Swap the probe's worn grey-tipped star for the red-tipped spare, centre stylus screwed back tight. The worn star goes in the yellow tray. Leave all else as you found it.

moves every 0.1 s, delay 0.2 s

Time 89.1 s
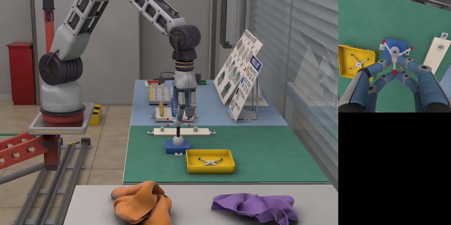C516 R509629685501600499497501600009t518488646i518513647m482506643r482495644e443524737

R495500492500561499500
R493500493500561499500
R492500495500561500500
R491500497500561500500
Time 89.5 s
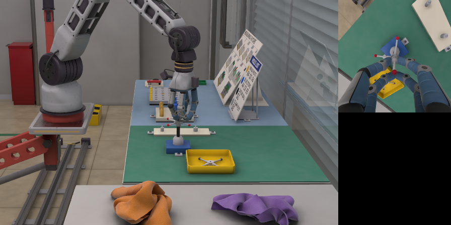C516 R508629681500600499568500573009t518488646i518513647m482506643r482495644e442524736

R490500499500561499500
R490500501500561499500
R491500503501561500500
R492500505501561500500
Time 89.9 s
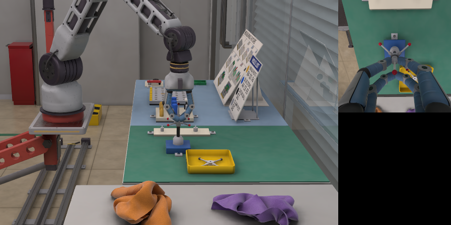C516 R504629680501600499600499492009t518488646i518513647m482506643r482495644e440523735

R493500507500561500500
R495500508500561500500
R497500509500561500500
R499500510500561500500
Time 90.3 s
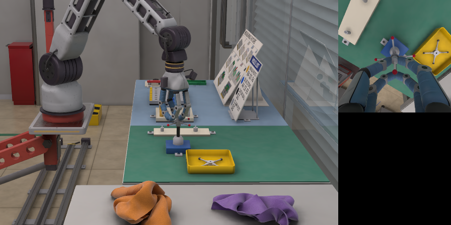C516 R500629683500600499546499411009t518488646i518513647m482506643r482495644e438521738

R501500510500561500500
R503500509500561499500
R505500508500561499500
R507500507500561500500
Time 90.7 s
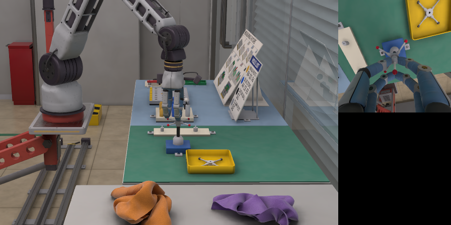C516 R500629686500600500469500405009t518488646i518513647m482506643r482495644e437520739

R508500505500561500500
R509500503500561500500
R509500501500557500500
R506500500500536500500
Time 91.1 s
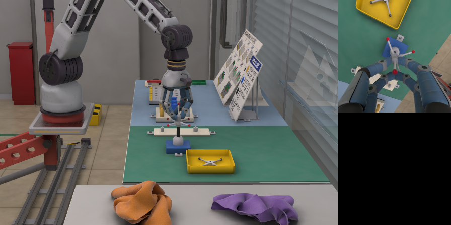C516 R503629689500600499406500465009t518488647i518513647m482506643r482495644e438520740

R502500500500513499500
hold
R500500500500500500500
hold
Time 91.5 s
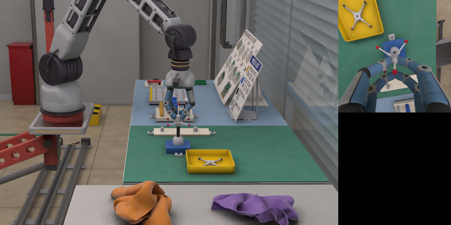C516 R505629689500600499402501518009t518488647i518513647m482506643r482495644e440521740

hold
Rt500511495i500484493m500491496r500509496
R499500500500495500500t500504499i500494498m500497499r500503499
R496500500500475500500t500499500i500501500m500501500r500499500
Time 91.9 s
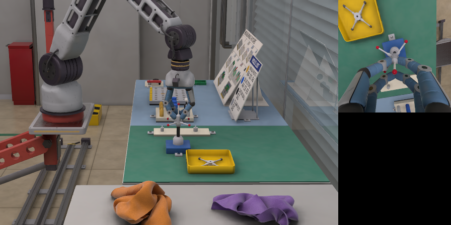C516 R505629689500600499402500518009t518488647i518513647m482507644r482495644e440521740

R492500500500455500500
R491500498500445500500t500499500
R492500496500443500500i500500499m500501500r500499500
R493500495500442501500t500498500i500503500m500503500r500497500
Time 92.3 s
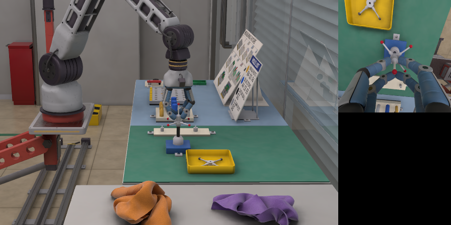C516 R503629689501600499403500474013t518486647i518515647m482508644r482494644e439520740

R494500494500442501500t500495499i500506500m500506501r500492501
R495500492500442500500t500495499i500504500m500507502r500491502
R497500491500443500500t500497500m500507502r500492502
R499500491500443500500r500494501
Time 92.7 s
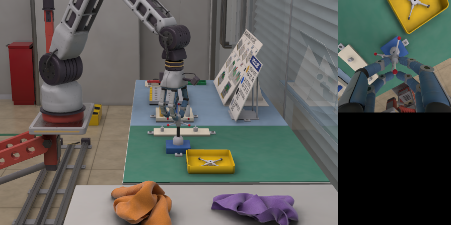C516 R500629687500600500456500410020t518482647i518519647m482512644r482489645e437520740

R501501491500442500500m500503501r500496501
R503500491500442500500m500502501
R505500492499443500500
R506500493499443500500m500501500
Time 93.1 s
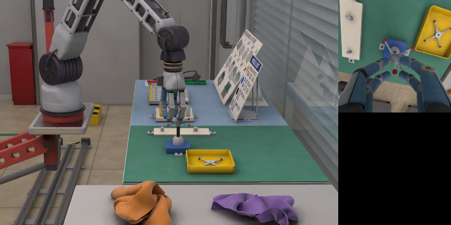C516 R500629683501600500539500408023t518481647i518519647m482518646r482482646e437521738

R508500495500442501500
R509500497500442501500
R509500499500442500500
R509500500500443500500
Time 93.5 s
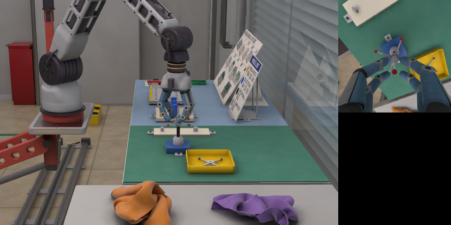C516 R503629680500600500595500468023t518481647i518519647m482519646r482481647e440522736

R509500502500443500500
R508500504500442500500
R507500506500442500500
R506500507499443500500
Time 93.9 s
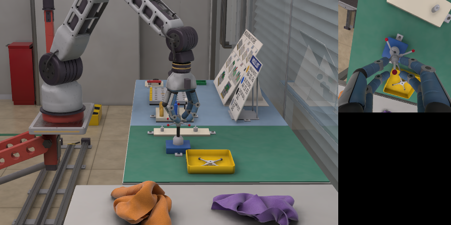C516 R507629680501600500587500550023t518481647i518519647m482519646r482481647e442524735

R504500508499443500500
R502500509500442500500
R501500509500442501500
R499499509500443500500
